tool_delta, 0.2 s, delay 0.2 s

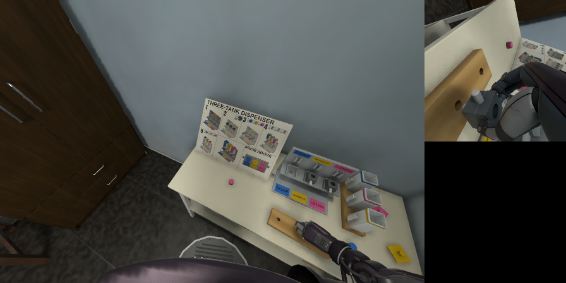R 351 651 88, 27 84 46, -86 0 51, 30, tips 12 17 104, 20 60 105, 5 60 105, -8 33 50, -17 33 45. Base. Head 7 52. Camera 730, 0 79 61, 100 0 0

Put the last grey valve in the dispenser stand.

R498501496500500500485t502527491i499486496m500488496r499501498l500502497
